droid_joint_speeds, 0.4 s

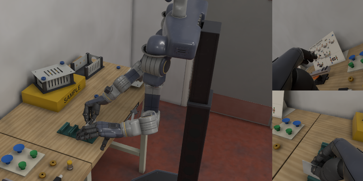R joints -34 36 -51 80 -11 -74 103, 367 275 968, 5 55 -84, 100 -9 0, 0, tips 16 39 124, 22 52 126, 4 52 125, -12 49 122, -28 49 109. L joints 73 4 25 116 72 -87 -59, 262 519 1076, 61 21 -77, -72 -26 -64, 96, tips 15 12 123, 21 -106 124, 4 -106 125, -13 -107 122, -28 -104 102. Torso joints 681. Base. Camera -155 1536 2009, 20 -82 -54, -97 -25 4

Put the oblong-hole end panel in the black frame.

[0.02, 0.09, -0.02, 0.08, 0.08, -0.13, -0.03, 1.00, 0.000, 0.000, 0.000, 0.000, 0.000, 0.000, 0.000, 0.003, 0.002, 0.000, 0.000, 0.000, 0.000, 0.000, 0.000, 0.00, 0.00, 0.00, 0.00, 0.00, 0.00, 0.00, 0.00, 0.000, 0.000, 0.000, 0.000, 0.000, 0.000, 0.000, 0.000, 0.000, 0.000, 0.000, 0.000, 0.000, 0.000, 0.000, -0.001, 0.000, 0.000, 0.000]
